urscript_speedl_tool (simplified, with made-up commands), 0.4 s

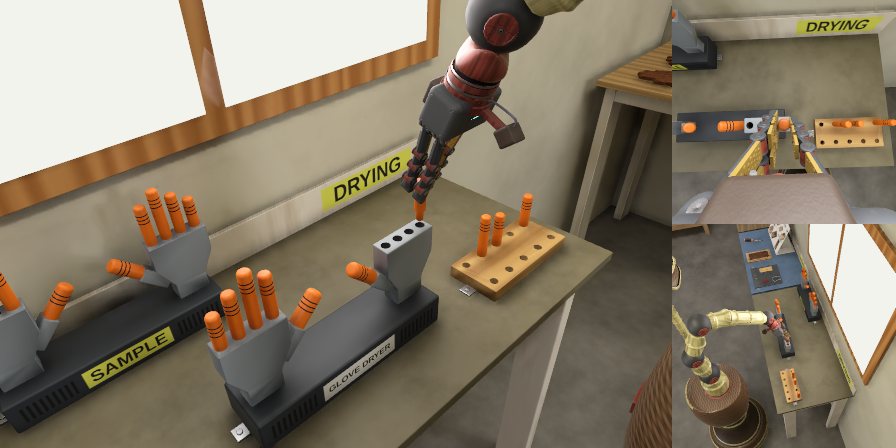R 105 383 642, -25 92 30, 77 0 64, 17. Base. Camera 651, -4 57 82, 100 8 0

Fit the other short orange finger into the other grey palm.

speedl(in_tool([-0.019, 0.001, 0.042, 0.00, 0.00, 0.00]), a=5)
rq_move(235)
set_base([0.000, 0.000, 0.000])
